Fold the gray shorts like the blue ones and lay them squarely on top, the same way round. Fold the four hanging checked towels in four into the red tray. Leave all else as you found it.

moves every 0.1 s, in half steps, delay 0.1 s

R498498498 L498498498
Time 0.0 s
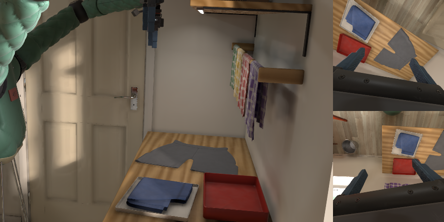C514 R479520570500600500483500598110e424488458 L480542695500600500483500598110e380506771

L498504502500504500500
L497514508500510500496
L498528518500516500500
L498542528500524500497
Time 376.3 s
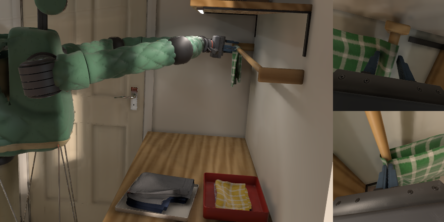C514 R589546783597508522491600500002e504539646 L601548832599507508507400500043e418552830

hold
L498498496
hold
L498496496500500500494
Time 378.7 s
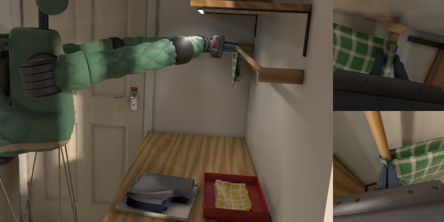C514 R590547783597508522491600500002e504538646 L600547831599507508507400499024e417552831

hold
L482496498
L482496498
L486496499498500500490
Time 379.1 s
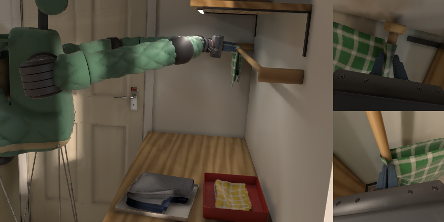C514 R589546783597508522491600500002e504538646 L597547832599507508507400499019e415552832

L498500496498500500493
L499502494500500500493
L497500494
L494498497500500500495
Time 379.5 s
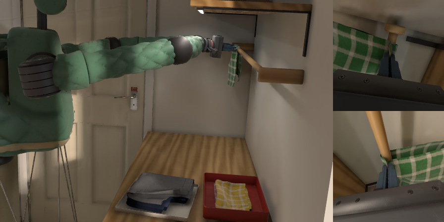C514 R589546783597508522491600500002e504539646 L596547832599507508507400499003e414552832

L494496497
L492496497
L490496497
L490496497
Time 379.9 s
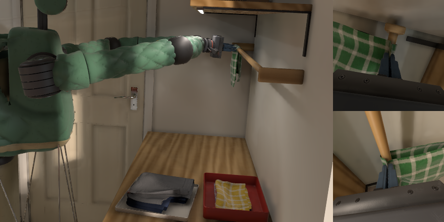C514 R590546783597508522491600500002e504539646 L595547832599507508507400499002e413553833

hold
hold
hold
hold
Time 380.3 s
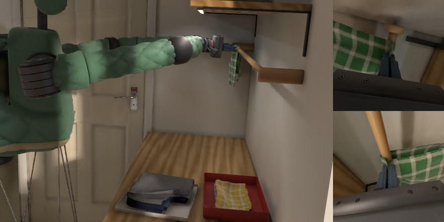C514 R589546783597508522491600500002e504539646 L594547832599507508507400499002e412553833

hold
hold
hold
hold
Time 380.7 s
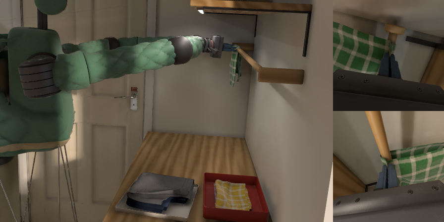C514 R590546783597508522491600500002e504539646 L594547832599507508507400499002e412553833

hold
hold
hold
R490498497500500502500 L492498495500498504500
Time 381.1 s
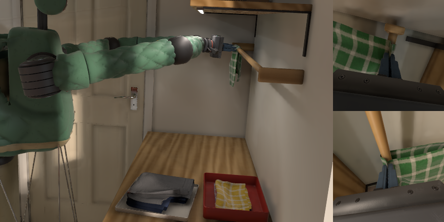C514 R589546783597508522491600500002e504539646 L594547832599507508507400499002e412553833

R480498496501500506500 L482500496501498508500
R468500497501500512500 L469500495503498512500
R461502495501500516500 L461502495503498516500
R453508496502500518500 L457506492502498518500e488458499
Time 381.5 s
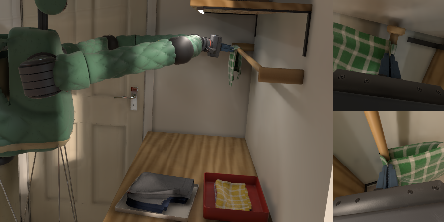C514 R585547783596514522485599501002e505538645 L590548832599513510513401498002e409550834

R453512494504502518500 L455512492502498520500e488462499
R451516494504502520500 L455514492504496522500e488472499
R451520494502500522500 L455520490504498524500e490478499
R453524492502500522500 L455526490502498524500
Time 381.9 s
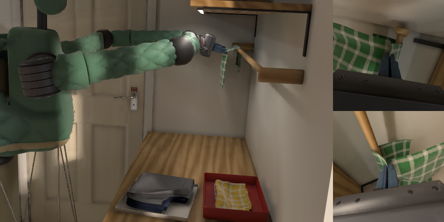C514 R575551783594527522472596503002e505539644 L581551832596527512527404497002e402542835

R451532488502502522500 L453532488502498524500
R451538486502502524500e499524514 L453540486504498524500
R451540486500502524500e499526510 L452544484504498524500
R454538484500502524500 L456544482502498524500
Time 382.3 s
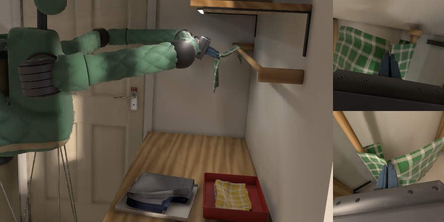C514 R566558781588541522457590504002e507542642 L572559830590542515543410495002e396541837

R458542482502502524500 L458544482502498524500
R460542479502500522500 L462544479502498522500
R462542477502500520500 L462544475502500522500
R464542475502502520500 L464542473502502520500e510496497
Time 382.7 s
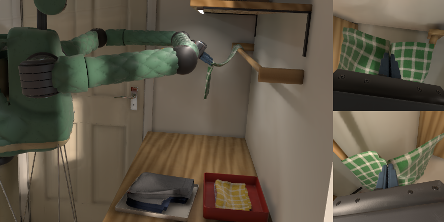C514 R557567778581555522443582505002e509547639 L564569826582555516557418495002e393541837

R464542473500502520500 L461542471500502520500
R465542471500500520500 L463544471500502520500
R469542467502500520500e507534491 L467544469500502522500
R477542462502502522500 L475542464500502522500
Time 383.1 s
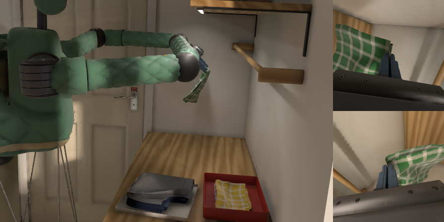C514 R550577772572565522432573506002e511554635 L556579821573567516568427493002e391541838

R481538462502502520500 L480538460500502520500
R486534457499500516500 L486534455501502516500
R490532453499500514500 L490532453501500514500
R491528445501500512500 L491530447499500512500e539490489
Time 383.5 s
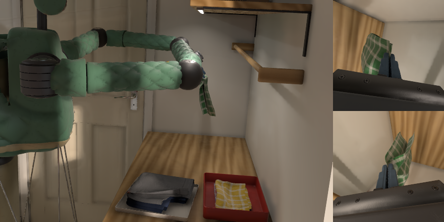C514 R547586764563574521423564507002e514560627 L553587813564575515577437492002e394541837

R491528439501500512500 L489528439499502512500e543488486
R492528432501500512500 L490526431499502510500e543490486
R492526430499502512500 L490526429499500510500
R492526428499502510500 L492526426501500510500
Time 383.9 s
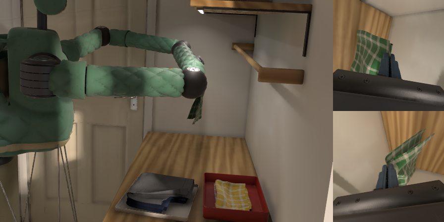C514 R545592752557579522418557508002e517566616 L551594801558580514582443492002e399538835

R492526426501500510500 L492526426501502512500
R493524424501500512500 L492526426499502512500e554490479
R494524426499500512500 L492522428499502510500e554486477
R492522430499500510500 L492520428499500510500
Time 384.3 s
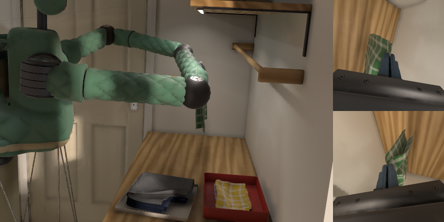C514 R544598737551583522414550508002e519573601 L550601786551585514586449492002e407536832

R492524432501500510500e501522444 L492522430499500510500
R496524436501502510500e499522448 L494522436501500510500
R499520440 L497522440501502508500
R501522440501500506500 L499524440501500506500
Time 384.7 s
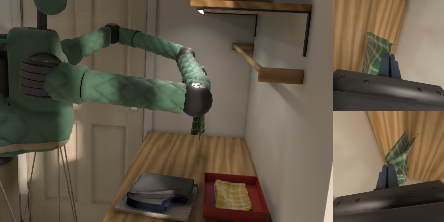C514 R543604723545586522411544509002e520576588 L549606772545588514589455492002e415534829

R503520440501500506500 L501522440501500506500
R503520442501500506500 L503518440
R505520441501500506500 L505518439500500504500e558498469
R507520443501500506500 L507520443501500506500e561496465
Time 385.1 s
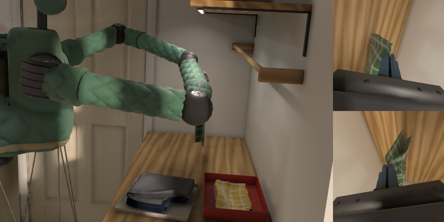C514 R544609711542588522409541509002e518581576 L550611760542590514591459491002e424534824

R509520443501500506500 L509518443501500506500e563498462
R511518443501500506500 L511518443501500506500
R511518443501500506500 L511518443501500506500
R511516447 L512516449
